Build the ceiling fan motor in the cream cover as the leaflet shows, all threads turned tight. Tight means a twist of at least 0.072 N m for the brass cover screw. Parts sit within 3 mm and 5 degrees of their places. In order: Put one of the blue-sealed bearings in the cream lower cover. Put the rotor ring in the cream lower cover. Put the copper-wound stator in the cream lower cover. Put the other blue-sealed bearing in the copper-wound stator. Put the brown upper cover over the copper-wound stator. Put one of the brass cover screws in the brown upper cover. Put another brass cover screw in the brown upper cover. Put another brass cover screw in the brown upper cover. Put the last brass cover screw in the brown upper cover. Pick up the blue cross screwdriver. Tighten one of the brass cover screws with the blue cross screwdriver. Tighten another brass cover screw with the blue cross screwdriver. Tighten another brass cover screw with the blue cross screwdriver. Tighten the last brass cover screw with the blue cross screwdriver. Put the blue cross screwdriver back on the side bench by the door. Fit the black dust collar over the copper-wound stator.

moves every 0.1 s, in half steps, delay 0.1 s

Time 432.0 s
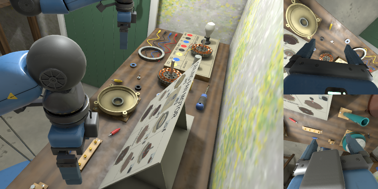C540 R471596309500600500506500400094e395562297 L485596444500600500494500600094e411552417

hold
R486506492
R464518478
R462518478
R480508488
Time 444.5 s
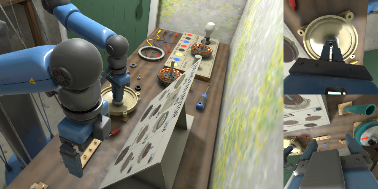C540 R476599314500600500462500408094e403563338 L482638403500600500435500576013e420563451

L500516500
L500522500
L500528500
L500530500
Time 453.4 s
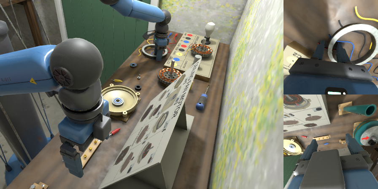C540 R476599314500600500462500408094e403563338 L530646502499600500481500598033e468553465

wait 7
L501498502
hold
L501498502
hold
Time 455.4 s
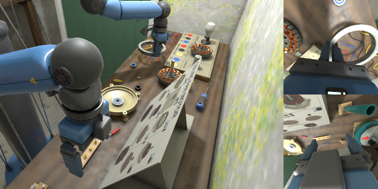C540 R476599314500600500462500408094e403563338 L524632484500600500469500595015e454560453

L464484384500482500500
L464488384501482502500
L464490384501482502500
L463490382500482500500
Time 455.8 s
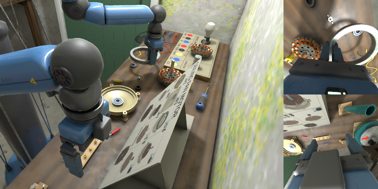C540 R476599314500600500462500408094e403563338 L517629459500600500455500589015e440563444

L463492382500482500500
L463494382501482502500
L463494382501482502500
L465496382501482502500
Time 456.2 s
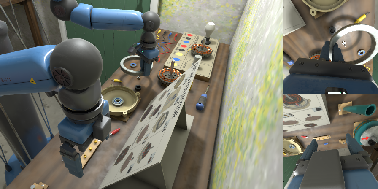C540 R476599314500600500462500408094e403563338 L509628433500600499442501582015e430564443

L463498382501482502500
L464500384499482503500
L464504386499482503500
L467506396501484502500
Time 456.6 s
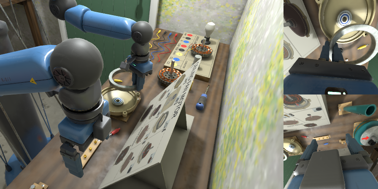C540 R476599314500600500462500408094e403563338 L501628407500600499431501572015e429564443

L474508424501488502500
L483508451502492504500
L490504476502496504500
hold
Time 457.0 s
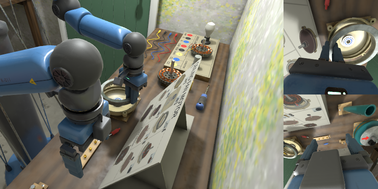C540 R476599314500600500462500408094e403563338 L496631392500600499425501566015e433564441

hold
hold
L499504498500500500500
L497512495497502499500
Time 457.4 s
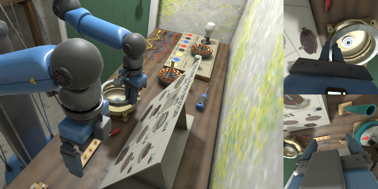C540 R476599314500600500462500408094e403563338 L496631392500600498425501566015e433564441

L496516495
L496514500500500500500
L497512504
L495510504
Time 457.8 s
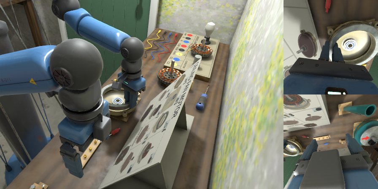C540 R476599314500600500462500408094e403563338 L496635392502600496425504566015e432564442

L496506502
L498504501
L500502500
hold
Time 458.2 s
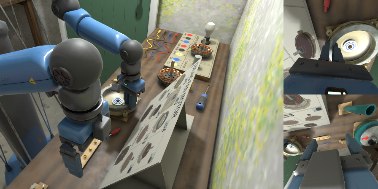C540 R476599314500600500462500408094e403563338 L496637392502600496425504566015e432564442

hold
L498504501500500500513
hold
hold
